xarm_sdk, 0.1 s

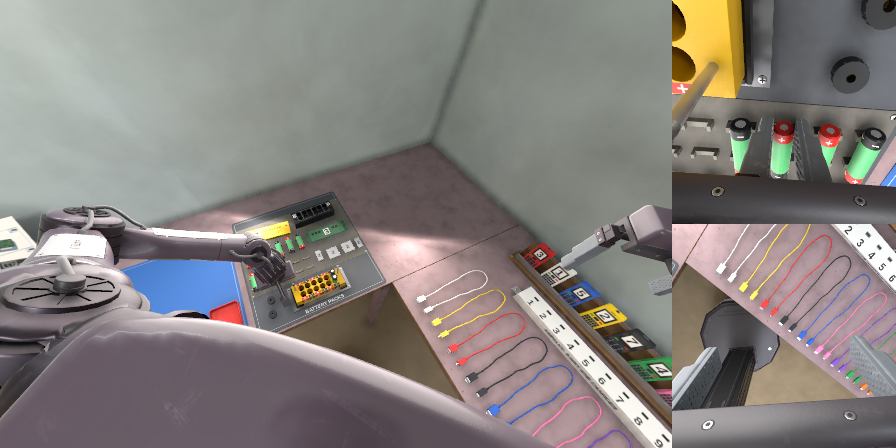R 417 -324 1256, 0 0 -100, 0 -100 0, 110. L 359 318 826, 18 18 -97, -70 72 1, 17. Base. Head 20 54. Camera 123 25 1608, 54 20 -81, 34 -94 0
right.set_servo_cartesian([417.4, -324.3, 1256.1, -180.0, 0.1, 0.0])
right.set_gripper_position(850)
left.set_servo_cartesian([358.9, 317.7, 826.3, 179.6, 14.9, -136.0])
left.set_gripper_position(134)
base.move(0.0, 0.0, 0.0)
head.move(20.1, 54.4)

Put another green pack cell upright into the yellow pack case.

right.set_servo_cartesian([417.6, -324.3, 1256.0, -180.0, 0.0, 0.0])
left.set_servo_cartesian([359.1, 317.5, 826.0, 179.6, 14.9, -136.1])
left.set_gripper_position(80)
base.move(0.1, -0.1, 0.0)
